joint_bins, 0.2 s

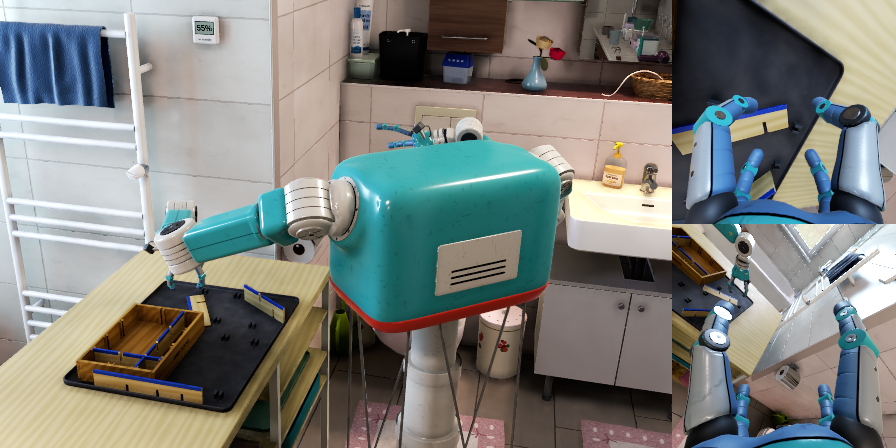R joints 32 37 -10 135 59 -68 100, 442 -119 1201, 59 75 -30, 79 -61 1, 126, tips 0 -73 123, 72 0 123, 0 72 123, -72 0 123. L joints 46 49 -44 67 -116 67 49, 590 390 881, 30 -7 -95, 83 51 22, 78, tips 0 46 123, 45 0 123, 0 -45 124, -45 0 123. Torso joints 531. Base. Camera -1138 797 1754, 83 -41 -38, -43 -90 1

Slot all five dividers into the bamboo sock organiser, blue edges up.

128 128 128 128 128 128 128 255 128 128 128 128 128 128 128 128 128 128 128 128 129 128 128 128 128 129 128 159 128 128 128 128 128 128 128 128 128 128 128 128 128 128 128 128
